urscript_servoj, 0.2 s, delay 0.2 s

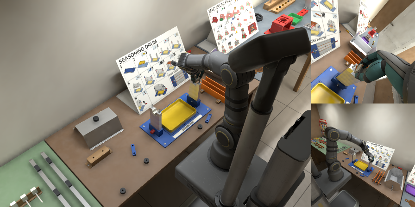R joints 8 3 -7 121 -49 54 106, 395 -197 174, 5 -5 -100, -1 -100 5, 17, tips 13 24 105, 20 54 105, 6 54 105. Torso joints 519. Base. Camera -234 685 1116, 50 -48 -72, -70 -71 -1
servoj([0.1399, 0.0507, -0.1194, 2.1094, -0.8528, 0.9344, 1.8511])
rq_move(200)
set_thumb([0.013, 0.024, 0.105])
set_index([0.020, 0.054, 0.105])
set_middle([0.006, 0.054, 0.105])
set_torso([0.519])
set_base([0.000, 0.000, 0.0000])

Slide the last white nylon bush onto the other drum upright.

servoj([0.1203, 0.0761, -0.1085, 2.1332, -0.9237, 0.9469, 1.9421])
rq_move(246)
set_thumb([0.016, 0.045, 0.098])
set_index([0.019, 0.043, 0.101])
set_middle([0.005, 0.044, 0.101])
